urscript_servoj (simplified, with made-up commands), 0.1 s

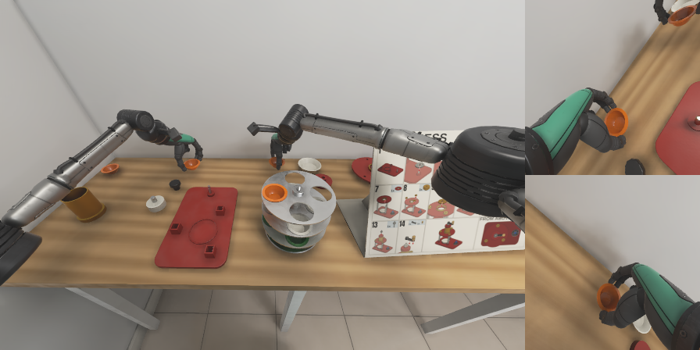R joints 99 22 -97 70 64 -58 53, 676 -53 67, 1 0 -100, 100 10 1, 54, tips 15 11 124, 24 81 125, 6 80 125, -10 40 63, -21 39 57. L joints 68 42 -46 73 66 -67 -6, 663 257 67, 1 0 -100, -90 44 -1, 54, tips 15 -12 125, 24 -81 125, 7 -81 125, -10 -41 62, -21 -39 56. Torso joints 235. Base. Head 0 32. Camera 150 0 436, 77 0 -64, 0 -100 0
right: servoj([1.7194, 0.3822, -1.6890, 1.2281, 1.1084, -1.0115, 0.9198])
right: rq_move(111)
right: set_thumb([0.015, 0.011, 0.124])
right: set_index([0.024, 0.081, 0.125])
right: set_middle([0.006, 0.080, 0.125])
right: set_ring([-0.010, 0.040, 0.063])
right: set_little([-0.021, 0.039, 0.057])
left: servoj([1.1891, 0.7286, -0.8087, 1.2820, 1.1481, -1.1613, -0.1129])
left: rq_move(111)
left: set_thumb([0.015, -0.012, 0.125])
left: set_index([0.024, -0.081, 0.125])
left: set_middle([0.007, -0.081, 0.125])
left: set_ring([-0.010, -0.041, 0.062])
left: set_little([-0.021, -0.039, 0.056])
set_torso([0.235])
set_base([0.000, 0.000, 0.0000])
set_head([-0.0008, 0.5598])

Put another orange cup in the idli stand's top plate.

right: servoj([1.8173, 0.4811, -1.6680, 1.3536, 1.1981, -1.0720, 0.8530])
right: rq_move(150)
right: set_thumb([0.015, 0.014, 0.124])
right: set_index([0.024, 0.080, 0.125])
left: servoj([1.1796, 0.8007, -0.7924, 1.5206, 1.1499, -1.2516, 0.0365])
left: rq_move(150)
left: set_thumb([0.016, -0.015, 0.125])
left: set_index([0.024, -0.080, 0.125])
left: set_middle([0.007, -0.080, 0.125])
left: set_little([-0.021, -0.039, 0.057])
set_base([0.000, 0.000, 0.0001])
